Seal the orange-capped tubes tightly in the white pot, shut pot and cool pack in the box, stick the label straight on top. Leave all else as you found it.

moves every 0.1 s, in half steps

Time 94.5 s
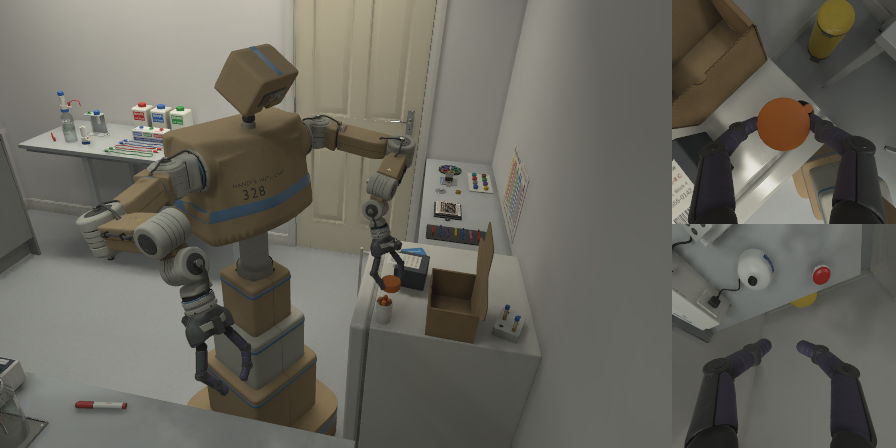C530 R462673406538587467566500575029t500477646i500523646e392622457 L555714543525591466419501442050t500533645i500467646e561633612

L474522454498508500500
L483512473498506500500
L494504489
L497502496
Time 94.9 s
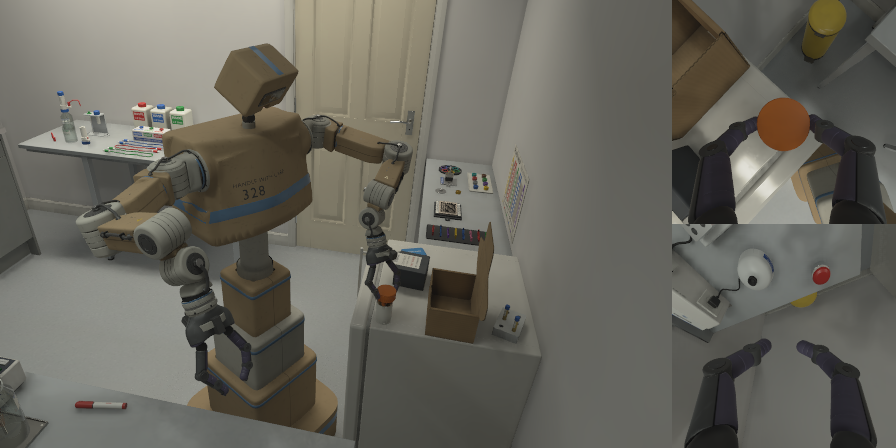C530 R462673406538587467566500575029t500477646i500523646e392621457 L551718535523591465416500446050t500533645i500467646e558636606

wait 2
L499496504
R499496504
hold
L499498506
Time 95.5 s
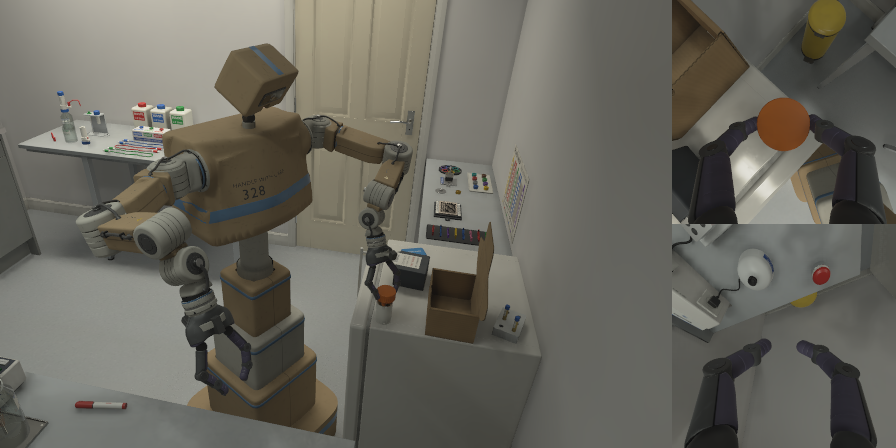C530 R462673406538587467566500576029t500477646i500523646e392621457 L551718535523591465416500445050t500533645i500467646e558636605

L497502509
L498510511
L498518513
L498524511
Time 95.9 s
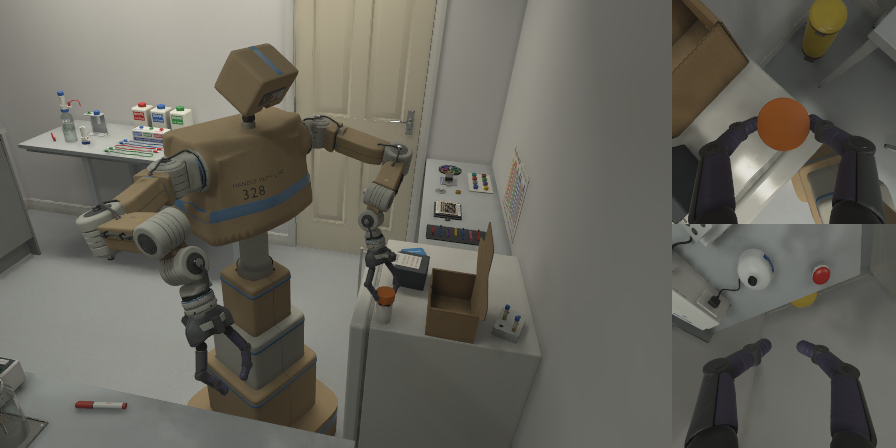C530 R462673406538587467566500576029t500477646i500523646e392621457 L550721537523591465416500445050t500533645i500467646e558638606

L499524506
L498518502
L498508502
L498502502
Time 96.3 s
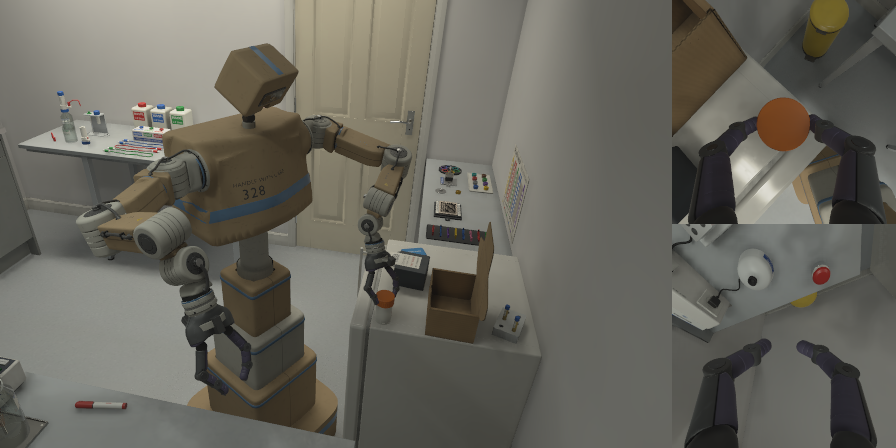C530 R462673406538587467566500576029t500477646i500523646e392621457 L550724537523591465416500445050t500533645i500466646e558640607

L499502504
hold
L499498504500500500500
hold
R501496506t500493500i500507500 L498496502t500475492i500538486
